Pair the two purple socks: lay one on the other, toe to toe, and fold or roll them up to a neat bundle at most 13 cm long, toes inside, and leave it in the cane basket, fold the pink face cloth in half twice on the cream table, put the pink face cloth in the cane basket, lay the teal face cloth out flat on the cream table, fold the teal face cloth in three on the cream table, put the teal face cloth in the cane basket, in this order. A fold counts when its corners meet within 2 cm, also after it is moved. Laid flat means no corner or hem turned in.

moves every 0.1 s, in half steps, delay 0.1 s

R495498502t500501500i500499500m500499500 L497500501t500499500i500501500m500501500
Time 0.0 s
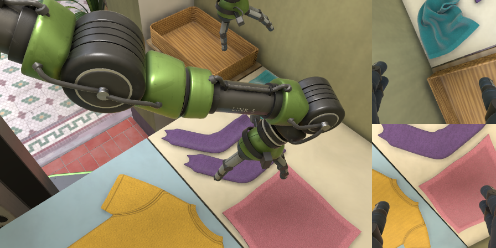C552 R536651336500600500599500512126t500425646i512574647m488574647e472565329 L544642449547588506413548490126t500575645i512426647m488426647e447580438

R494502508504494497500t500503501i500498501m500498501 L496502500502502501500t500497501i500502501m500502501
R494506522507486495500t500508503i500494502m500494502 L494502499504508502500t500493503i500506502m500506502
R494516544516472490500t500503501i500498501m500498501 L489506495506516505500t500497501i500502501m500502501
R496526567526456484500t500513504i500489503m500489503 L485508490512526508500t500486504i500511503m500511503
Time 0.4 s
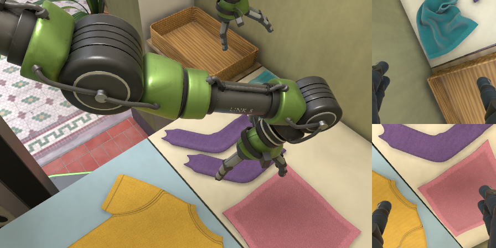C552 R536652338501600503599498517124t500429647i512571648m488571648e471566330 L544642449547588506412547493125t500571647i512429648m488429648e447580438

R492532585532442480500t500499498i500499499m500499499 L483510485514532511500t500500498i500501499m500501499
R488532594534434476500t500500498i500499498m500499498 L481512484516536512500t500500498i500501499m500501499
R480530595532430476500i500502498m500502498 L482512482515538514500t500504497i500499498m500499498
R475526592530428475500t500501498i500499498m500499498 L481512484515540514500t500499499i500502499m500502499
